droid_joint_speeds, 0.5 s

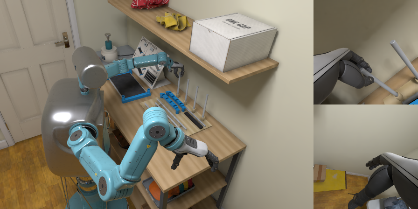R joints 119 64 -44 75 66 -115 9, 438 -515 512, 9 -1 -100, 98 -17 9, 96, tips 15 -12 123, 21 106 124, 4 106 125. L joints 74 57 -53 74 43 -61 38, 657 499 202, 22 10 -97, -90 -38 -24, 10, tips 15 -34 125, 24 -58 126, 7 -58 126. Torso joints 309. Base. Camera 234 -960 1122, 14 77 -62, 99 -15 4

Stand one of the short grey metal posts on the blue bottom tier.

[0.00, 0.00, 0.00, 0.00, 0.00, 0.00, 0.00, 0.00, 0.000, 0.000, 0.000, 0.000, 0.000, 0.000, 0.000, 0.000, 0.000, 0.00, 0.00, 0.00, 0.00, 0.00, 0.00, 0.00, 1.00, 0.003, -0.027, -0.009, -0.002, 0.014, -0.005, -0.001, 0.012, -0.005, 0.000, 0.000, 0.000, 0.000]
